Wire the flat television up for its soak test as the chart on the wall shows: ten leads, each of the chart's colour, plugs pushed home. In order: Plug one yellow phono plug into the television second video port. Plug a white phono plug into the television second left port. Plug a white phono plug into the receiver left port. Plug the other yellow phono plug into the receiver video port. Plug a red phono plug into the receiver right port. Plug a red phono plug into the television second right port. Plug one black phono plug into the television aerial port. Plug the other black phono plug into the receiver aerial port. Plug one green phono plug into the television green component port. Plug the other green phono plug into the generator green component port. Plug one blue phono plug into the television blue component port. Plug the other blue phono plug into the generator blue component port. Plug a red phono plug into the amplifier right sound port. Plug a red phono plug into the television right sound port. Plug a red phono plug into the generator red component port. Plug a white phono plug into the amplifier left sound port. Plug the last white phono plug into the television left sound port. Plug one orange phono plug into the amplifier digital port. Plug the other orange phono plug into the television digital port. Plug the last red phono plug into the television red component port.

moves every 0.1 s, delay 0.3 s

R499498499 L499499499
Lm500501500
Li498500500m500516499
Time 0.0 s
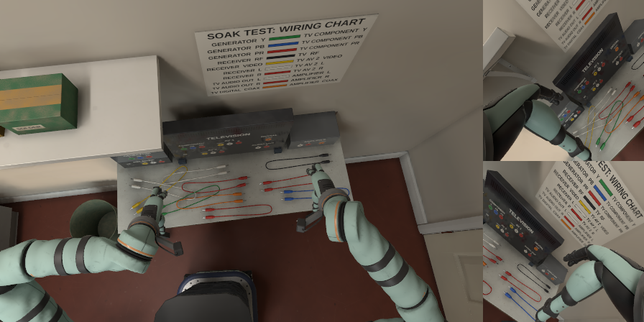C574 R543694292500600499495501600080t513490603i518589604m503590605e591672214 L448702279500600500505500400081t513510603i518411604m503410605e376664243

Li496500500m500537488
Li496500500m501548468
Li497500500m502537463
Lm502518471
Lm501505487
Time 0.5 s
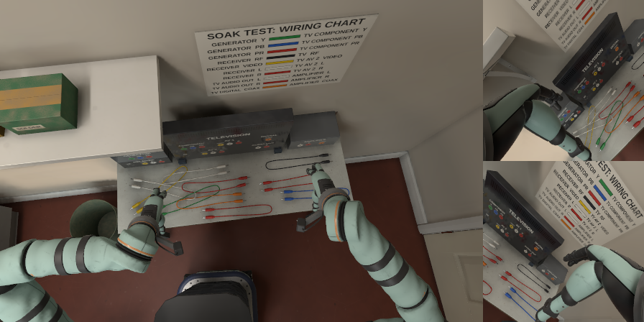C574 R543694292500600499495501600080t513490603i518589604m503590605e591672214 L448702279500600500505500400074t513510603i515411604m503436600e376664243

Lm500502494
Lm500500496
Rm500499500
Ri498500500m500484499
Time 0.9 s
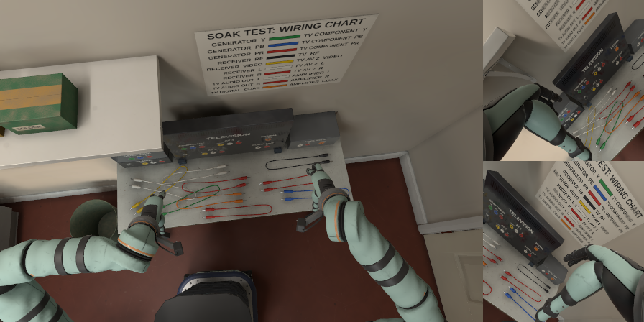C574 R543694292500600499495501600080t513490603i518589604m503590605e591672214 L448702279500600500505500400061t513510603i513411604m505463566e376664243

Ri496500500m500463488
Ri496500500m501452468
Ri497500500m502462463
Rm502482471
